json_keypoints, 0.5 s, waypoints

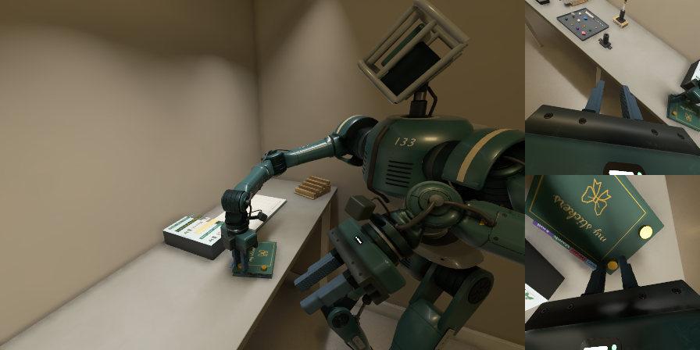R 532 -74 33, 0 -1 -100, -51 86 -1, 25. L 484 272 232, 79 -16 -60, -19 -98 1, 30. Base. Camera 610 525 510, -24 -92 -31, -96 27 -5
{"right": {"points": [531.8, -72.9, 152.7, 542.9, -93.7, 33.0, 520.2, -55.1, 32.5]}, "left": {"points": [389.2, 290.7, 303.7, 479.1, 247.7, 232.4, 488.4, 296.4, 232.0]}, "base": [0.0, 0.0, 0.000]}

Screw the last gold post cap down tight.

{"right": {"points": [532.2, -73.0, 151.6, 534.6, -84.7, 31.8, 528.7, -64.5, 31.5]}, "left": {"points": [389.2, 290.8, 303.5, 479.2, 247.8, 232.3, 488.5, 296.5, 231.8]}, "base": [0.0, 0.1, 0.000]}
